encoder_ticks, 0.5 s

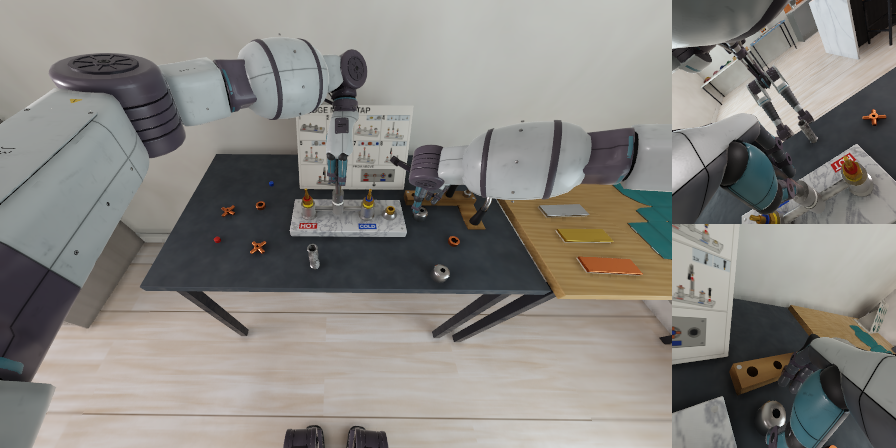R joints 119 47 -118 106 49 -82 121, 741 -292 850, 1 -1 -100, 63 -77 2, 60, tips 21 18 153, 34 98 154, 9 99 155. L joints 116 16 -98 68 123 -105 -126, 723 5 980, 0 -2 -100, 100 1 0, 5, tips 26 -46 153, 34 -69 154, 9 -73 154. Torso joints 456. Base. Head 1 52. Camera 205 2 1407, 62 1 -78, 2 -100 0
3398,2583,707,3257,2605,1115,3426,60,21,18,153,34,98,154,9,99,155,3365,2231,937,2821,3448,856,611,5,26,-46,153,34,-69,154,9,-73,154,456,0,0,2048,2059,2635

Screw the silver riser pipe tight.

3397,2586,707,3258,2604,1117,3426,60,21,18,153,34,98,154,9,98,155,3397,2186,879,2818,3416,803,434,7,25,-45,153,33,-70,154,9,-74,154,457,0,0,2048,2059,2635
